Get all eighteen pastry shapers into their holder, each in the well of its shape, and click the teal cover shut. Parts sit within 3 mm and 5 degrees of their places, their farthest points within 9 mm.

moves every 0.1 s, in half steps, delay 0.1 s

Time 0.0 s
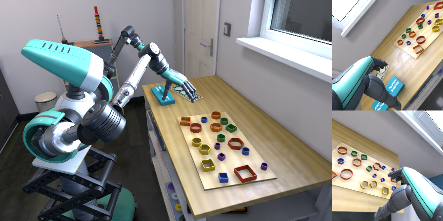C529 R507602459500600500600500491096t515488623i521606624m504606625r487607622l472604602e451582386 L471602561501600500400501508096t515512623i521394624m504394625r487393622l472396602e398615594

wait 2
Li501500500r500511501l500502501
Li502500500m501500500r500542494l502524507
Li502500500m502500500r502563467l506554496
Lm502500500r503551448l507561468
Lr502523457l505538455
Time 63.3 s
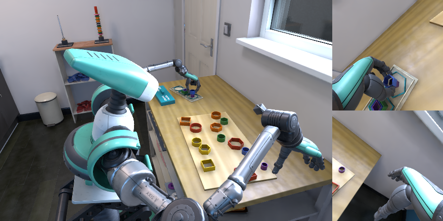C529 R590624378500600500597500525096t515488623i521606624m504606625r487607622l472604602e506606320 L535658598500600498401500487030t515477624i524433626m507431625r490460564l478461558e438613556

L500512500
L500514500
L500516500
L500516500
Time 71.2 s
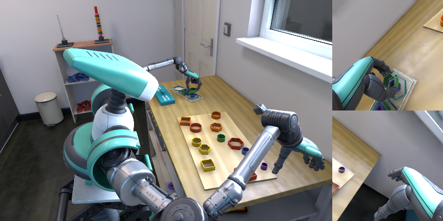C529 R590624378500600500597500525096t515488623i521606624m504606625r487607622l472604602e506606320 L535654596500600500400500494038t515481625i524429626m506429625r490460563l478461557e439612556

L498504504502498500500
hold
hold
hold
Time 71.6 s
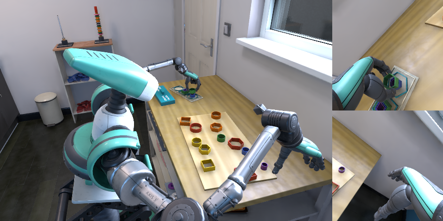C529 R590624378500600500597500525096t515488623i521606624m504606625r487607622l472604602e506606320 L535656598500600501400500493038t515481625i524429626m506429625r490460563l478461557e439612556

hold
L500498498
hold
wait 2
L502506502496502502500
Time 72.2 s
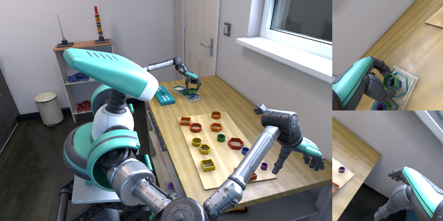C529 R590624378500600500597500525096t515488623i521606624m504606625r487607622l472604602e506606320 L535655598500600501400500493038t515481625i524429626m506429625r490460563l478461557e439612556

L504510502492504501500
L502512502
L500510500
L498510500e500494502
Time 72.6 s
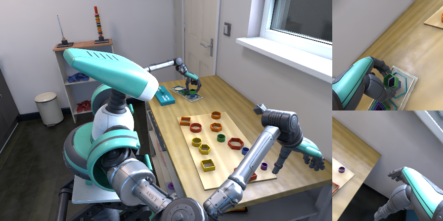C529 R590624378500600500597501525096t515488623i521606624m504606625r487607622l472604602e506606320 L535658598499600497400499495038t515481625i524429626m506429625r490460563l478461557e441613556

L498512500
L500512500
L500514500
L500516500
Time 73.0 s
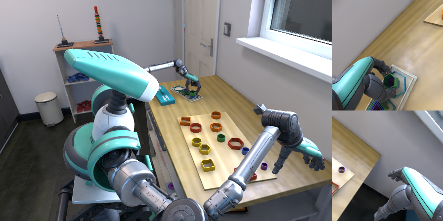C529 R590624378500600500597501525096t515488623i521606624m504606625r487607622l472604602e506606320 L535660598499600497400499495038t515481625i524429626m506429625r490460563l478461557e441612556

L500516500
L500514498
L500510498498500500500
L498506500
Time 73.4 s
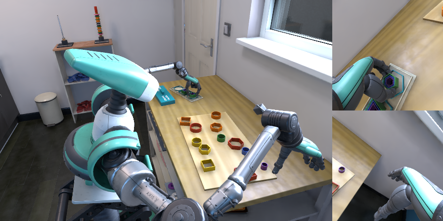C529 R590624378500600500597500525096t515488623i521606624m504606625r487607622l472604602e506606320 L535663598499600497400499495038t515481625i524429626m506429625r490460563l478461557e441613556

L500504500
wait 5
L498498500t500499500i500501500m500501500
Lt500501500i500499500m500499500
Lt500502500i500498500m500498500
Lt500502500i500498500m500497500
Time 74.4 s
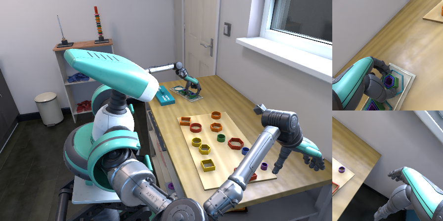C529 R590624378500600500597500525096t515488623i521606624m504606625r487607622l472604602e506606320 L535664598499600496400499495039t515482625i524428626m506428625r490460563l478461557e441613556

L500498500t500503500i500497500m500497500
L500488500t500504500i500493500m500495500r500500501l500500501
L500476498t500502500i500495500r500500502l500500502
L503460490m500497500
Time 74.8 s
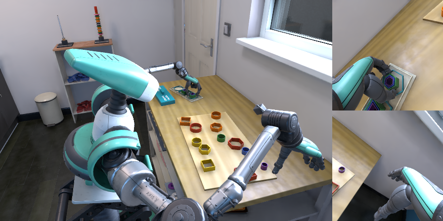C529 R590624378500600500597500525096t515488623i521606624m504606625r487607622l472604602e506606320 L535663598499600496400499495047t514485625i524423626m506424625r490460564l478461558e441613556

L507450478502500500500t501495500i500505499m500503500r500500502l501500501
L517454449t501493500i500506499m500505500
L525468423i500506500
L528484404t500499500i500501500m501500500
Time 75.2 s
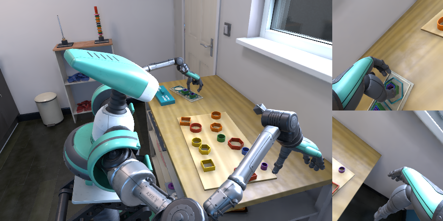C529 R590624378500600500597500525096t515488623i521606624m504606625r487607622l472604602e506606320 L538654590500600497400499495040t515481625i524426625m506426625r490460566l479461559e440611556

L531494398500502500500t500498500i500501500m500501500r500500499l500500499
L533500394i500501500m500502500r500501500l500500501e506492500
L535500394m500501500r500500499l500499500e512486499
L533500394t500498499i500502500m500501500r500500499l500500499e518490497
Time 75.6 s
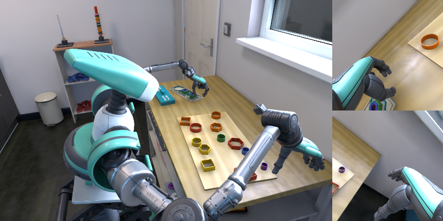C529 R590624378500600500597501525096t515488623i521606624m504606625r487607622l472604602e506606320 L545653569500600498400499496036t515479625i524428625m506428625r490460566l479461559e439611556

L533500396t500499500i500501500m500501500r500499500l501500500
L533500394r500500501
L533500396500502500500l500500501
L533500396
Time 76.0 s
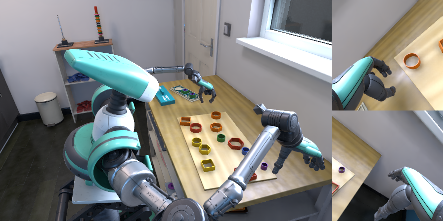C529 R590624378500600500597500525096t515488623i521606624m504606625r487607622l472604602e506607320 L552653547500600498400500496034t515477625i524429625m506429625r490460566l479461559e444609555

L533500396e547484487
L533500396e551480483
L533500396
L533502396
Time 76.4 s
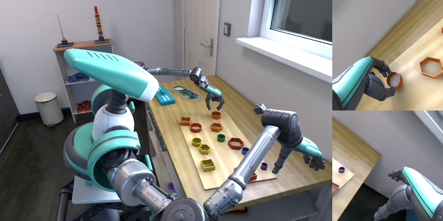C529 R590624378500600500597500525096t515488623i521606624m504606625r487607622l472604602e506606320 L560653525500600498400500497034t515477625i524429625m506429625r490460566l478461560e454606553

L533500396502502500500
L533500396e569482462
L533498396e567482458
L535498396e567484452
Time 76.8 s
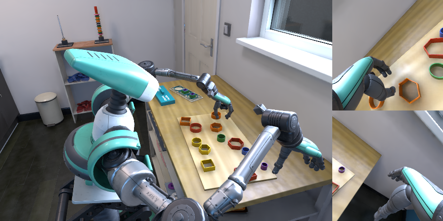C529 R590624378500600500597501525096t515488623i521606624m504606625r487607622l472604602e506606320 L567653503499600499400499498034t515477625i524429625m506429625r490460566l478461560e467603546

L533502396e566488448
L533500396e564488442
L533500396
L535498396500502498500
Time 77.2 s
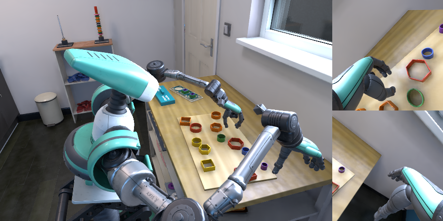C529 R590624378500600500597500525096t515488623i521606624m504606625r487607622l472604602e506606320 L575653480499600498400499498034t515477625i524429625m506429625r490460566l478461560e482600535

L535500396
L535500396e556498418
L533500396e550494411
L533498396
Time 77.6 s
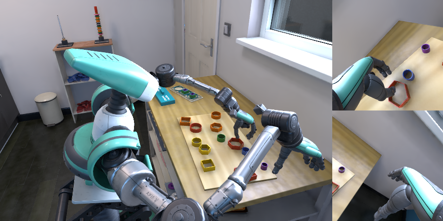C529 R590624378500600500597501525096t515488623i521606624m504606625r487607622l472604602e506606320 L582653458500600498400499499034t515477625i524429625m506429625r490460566l478461560e494600519

L535498396500502498500
L533500400
L530500406
L528504418e518532411
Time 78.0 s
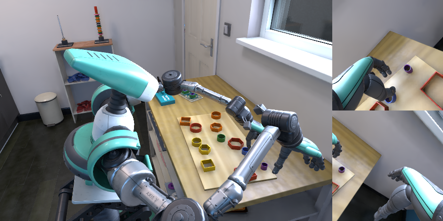C529 R590624378500600500597500525096t515488623i521606624m504606625r487607622l472604602e506606320 L589653437499600499400499499034t515477625i524429625m506429625r490460566l478461560e502601499

L522508433e513540425
L515514457500500498500e505532448
L508514476
L503506490
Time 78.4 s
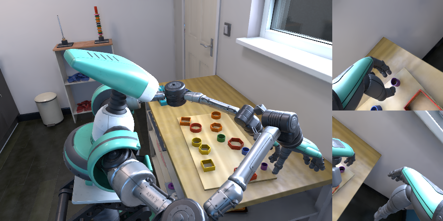C529 R590624377499600500597501525096t515488623i521606624m504606625r487607622l472604602e506606320 L593655425500600499400500499034t515477625i524429625m506429625r490460566l478461560e505608482

L500504496
hold
hold
L498506504
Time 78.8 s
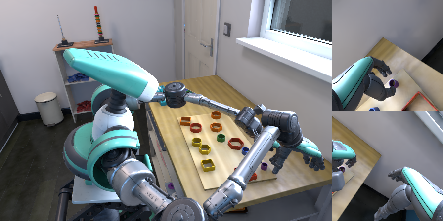C529 R590624378500600500597500525096t515488623i521606624m504606625r487607622l472604602e506606320 L594656424500600499400500499034t515477625i524429625m506429625r490460566l478461560e505609481

L498510506
L498516504502500500500
L498520502
L498522502
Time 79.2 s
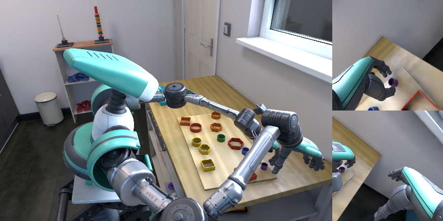C529 R590624378500600500597500525096t515488623i521606624m504606625r487607622l472604602e506606320 L593659424500600500400500499034t515477625i524429625m506429625r490460566l478461560e505610481

L500522502t500497500i500503500m500502500
L500518500t500495500i500505500m500504500
L498512500t500495500i500505500m500504500
L498504500t499495500i500505500m500504500
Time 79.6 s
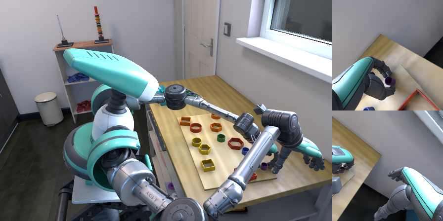C529 R590624378500600500597500525096t515488623i521606624m504606625r487607622l472604602e506606320 L593663425500600500400500499027t516474625i524433625m506431625r490460566l478461560e505612482

Lt499495500i500505500m500504500
Lt500495500i500505500m500504500
Lt500500499i500501500m500504501
Lt501497499i500502499m500501500
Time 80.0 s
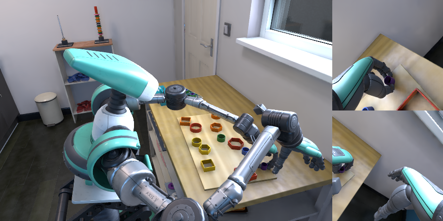C529 R590624378500600500597500525096t515488623i521606624m504606625r487607622l472604602e506606320 L593664425500600500400500499020t515471625i524437626m506435625r490460566l478461560e505612482

Lm500500499r500500499l501500499
L500498500r500500498l501500498
L500488500
L500474502r500500498
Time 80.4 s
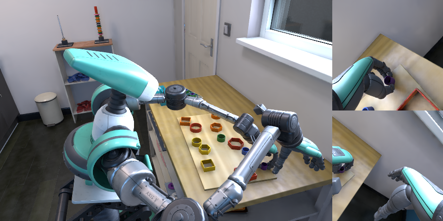C529 R590624378500600500597500525096t515488623i521606624m504606625r487607622l472604602e506606320 L593664425500600500400500499020t515471624i524437625m506435625r490460565l479461559e505612482

L495458512
L488452525500496500500
L478460553500494500500
L469474580500492500500
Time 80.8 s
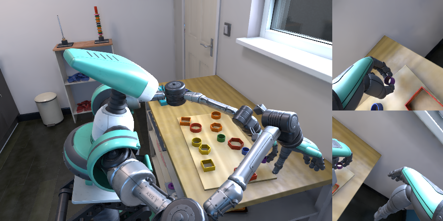C529 R590624377500600500597500525096t515488623i521606624m504606625r487607622l472604602e506606320 L592655428500600500400500498020t515470624i524437625m506435625r490460564l479461558e505609485

L463490598500490500500
L461496604500488500500
L459500606500488502500e465492600
L457500607500488502500e460492594
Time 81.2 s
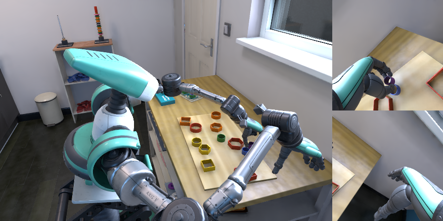C529 R590624378499600500597501525096t515488623i521606624m504606625r487607622l472604602e506606320 L584653448501600500400501490020t515470624i524437625m506435625r490460564l479461558e501607506

L457500607500488502500e454496589
L459498606500488502500e448498583
L459502606500490502500e445500577
L461500606500490502500
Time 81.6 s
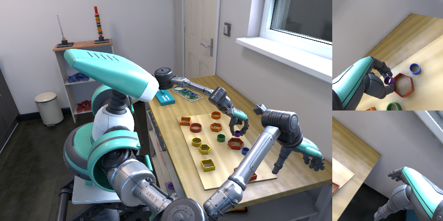C529 R590624378499600500597501525096t515488623i521606624m504606625r487607622l472604602e506606320 L575653470501600499402501482020t515470624i524437625m506435625r490460564l479461558e492606525

L459500606502488502500
L459500604502488502500
L459498604500488500500e432504556
L459500604500488500500e428502551
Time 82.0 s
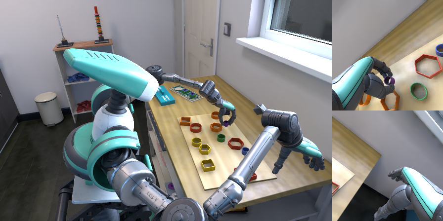C529 R590624378499600500597501525096t515488623i521606624m504606625r487607622l472604602e506606320 L567653492501600500403501474020t515470624i524437625m506435625r490460564l479461558e479607539

L459498604500490502500e427502545
L461500604500490502500
L461498604500488500500
L459500604500488500500
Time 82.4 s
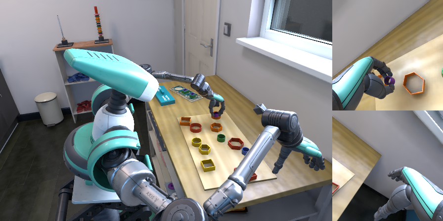C529 R590624378500600500597500525096t515488623i521606624m504606625r487607622l472604602e506606320 L558653514501600499406501466020t515470624i524437625m506435625r490460564l479461558e463608549

L459500604500490502500
L461500604500490502500
L463498604502488500500
L461498604502488500500e441502510
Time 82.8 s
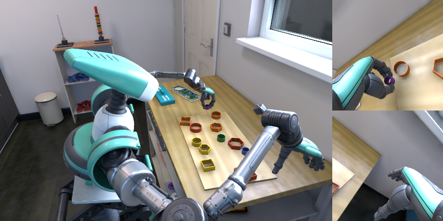C529 R590624378499600500597500525096t515488623i521606624m504606625r487607622l472604602e506606320 L550653537500600499409500459020t515470624i524437625m506435625r490460564l479461558e448611555

L459498604500488500500
L459498604500488500500t499497500i499502500l500500499
L461500604500488500500
L463498604500488500500
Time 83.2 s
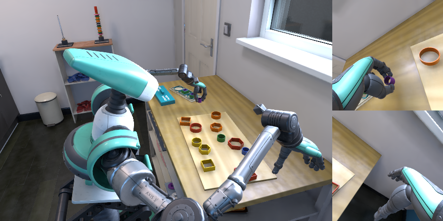C529 R590624378500600500597500525096t515488623i521606624m504606625r487607622l472604602e506606320 L541653559500600500413500451020t514471625i524437626m506435625r490460564l479461557e436612556

L461498604500490500500
L459498604502490500500
L459498604502488500500
L461500604500488500500
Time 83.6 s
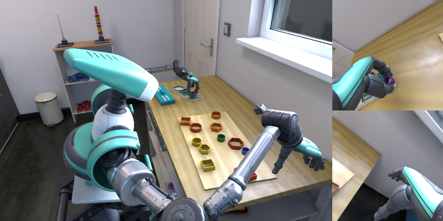C529 R590624378500600500597500525096t515488623i521606624m504606625r487607622l472604602e506606320 L532653581500600500417500444020t514470625i524437626m506435625r490460563l479461557e429614557

L461500606500488500500
L461500606502488500500t501497499
L461498604502488500500
L463498602500488500500
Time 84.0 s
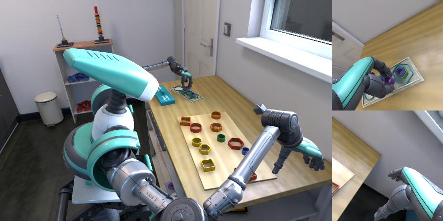C529 R590624378500600500597500525096t515488623i521606624m504606625r487607622l472604602e506606320 L524653603500600500422500437020t514470625i524437626m506435625r490460563l479461557e427614556

L463498600500490500500
L466500594502490498500
L471504580502492498500e520492501
L474510564502492500500
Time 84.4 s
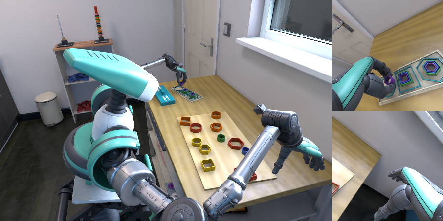C529 R590624378500600500597500525096t515488623i521606624m504606625r487607622l472604602e506606320 L516653623500600499427500432020t514470625i524437626m506435625r490460563l479461557e430614557

L483512545502494500500
L490516527
L495510512
hold
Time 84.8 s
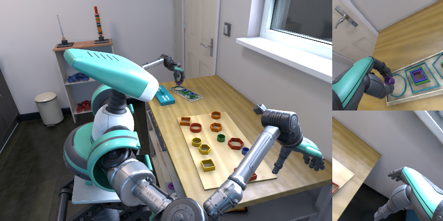C529 R590624378500600500597500525096t515488623i521606624m504606625r487607622l472604602e506606320 L513656631500600500429500430020t514470625i524437626m506435625r490460563l479461557e435613557

L500498500500498500500
hold
hold
L498510500498500498500
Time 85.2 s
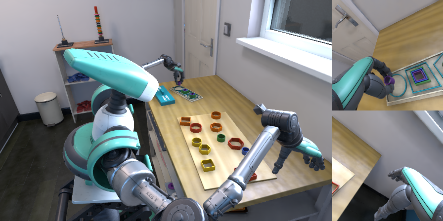C529 R590624378500600500597500525096t515488623i521606624m504606625r487607622l472604602e506606320 L513656632500600500430500429020t514470625i524437626m506435625r490460563l479461557e435613557

L496520498
L494524498496500498500
L496522498496500496500
L498522500
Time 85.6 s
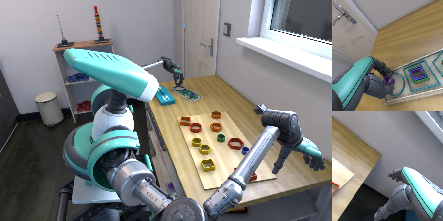C529 R590624378500600500597500525096t515488623i521606624m504606625r487607622l472604602e506606320 L512660631502600498430500429020t514470625i524437626m506435625r490460563l479461557e434614557

L498520500498500500500
L500516500
L500512498t502497499
L500508498
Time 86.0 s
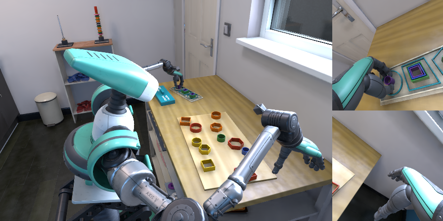C529 R590624378500600500597500525096t515488623i521606624m504606625r487607622l472604602e506606320 L512664631502600497430499429020t514470625i524437626m506435625r490460563l479461557e434615557

L498506500
hold
hold
L500500500
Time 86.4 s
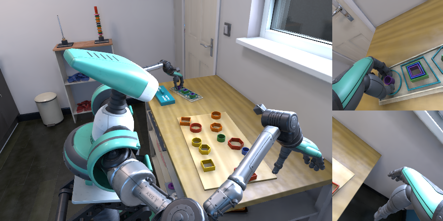C529 R590624378500600500597500525096t515488623i521606624m504606625r487607622l472604602e506606320 L512665631502600497430499429020t515471624i524437626m506435625r490460563l479461557e434615557

hold
Lt500498500
Lt500499500i500501500
L500498500t500501500i500499500m500499500
Lt500501500i500498500m500498500
Lt500502500i500498500m500497500
Lt500503500i500497500m500497500
L500496500t500505500i500493500m500495500r500500501l500500501
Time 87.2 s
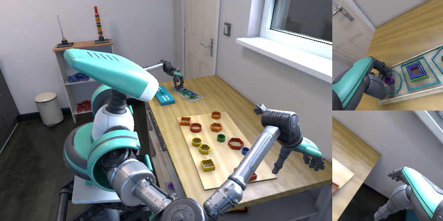C529 R590624378500600500597500525096t515488623i521606624m504606625r487607622l472604602e506606320 L512665631502600497430499429024t515472625i524435626m506433625r490460563l479461557e434615557

L500486500r500500502l500500502
L500474498t500501500i500498500m500500501
L501458490t500505500i500496500m500496501
L502446476500502500500t500511500i500491499m500491500r500500501
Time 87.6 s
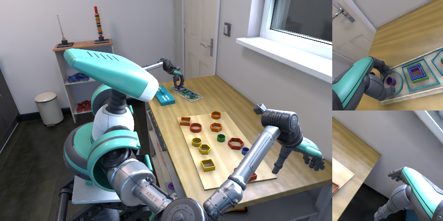C529 R590624378500600500597500525096t515488623i521606624m504606625r487607622l472604602e506606320 L512662631502600497430499429032t515476625i524429626m506429625r490460565l478461559e434615557

L506452446502504500500t500512500i500489500m500488500
L510466416502506500500i500492500l500500501
L511482394500506500500
L514492387498506500500
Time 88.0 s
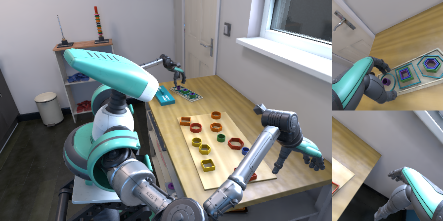C529 R590624378500600500597501525096t515488623i521606624m504606625r487607622l472604602e506606320 L514653618503600498428500431055t515488625i524418626m506418626r490460566l478461559e426614556

L516500385498506500500
L516504383498508502500
L514502383500508502500
L514500383500506500500
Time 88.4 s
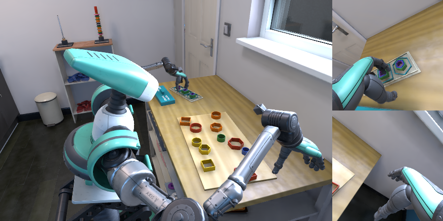C529 R590624378499600500597501525096t515488623i521606624m504606625r487607622l472604602e506606320 L517652594502600498424501435056t515489625i524418626m506417626r490460566l478461560e417615555

L514502383498506500500
L516502385498506502500
L516500385498506502500
L514500385500508502500
